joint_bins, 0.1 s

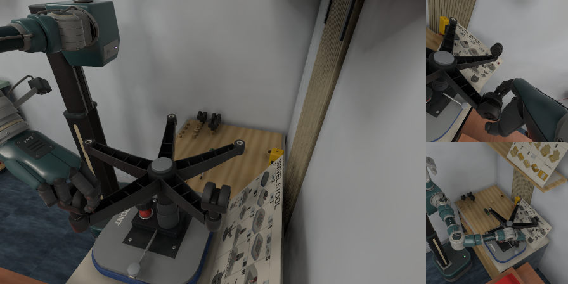R joints 83 111 -84 80 106 -55 -24, 325 -684 1100, -1 -1 -100, 98 -20 -1, 62, tips 15 8 124, 24 85 126, 6 85 126, -10 41 63, -22 40 57. Torso joints 784. Base. Camera 592 -955 1429, -5 82 -57, 100 7 2

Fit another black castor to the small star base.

127 128 139 129 124 119 133 163 128 128 128 128 128 128 128 128 128 128 128 128 128 128 129 128 128 128 128
